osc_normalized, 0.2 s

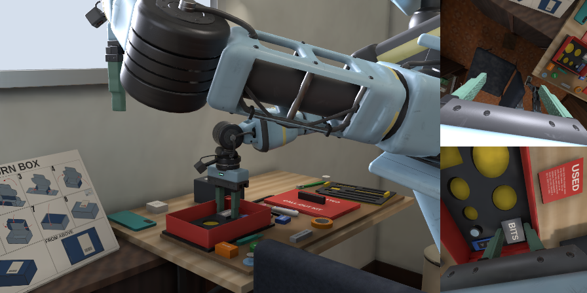R 598 -152 38, 1 1 -100, 97 -25 0, 43. L 490 296 376, 1 0 -100, 0 -100 0, 110. Base. Camera 3 867 438, 51 -84 -19, -86 -52 -1

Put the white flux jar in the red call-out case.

[-0.001, -0.006, 0.124, 0.000, 0.000, 0.000, 0.22, 0.000, 0.000, 0.000, 0.000, 0.000, 0.000, -1.00, 0.000, 0.000, 0.000]
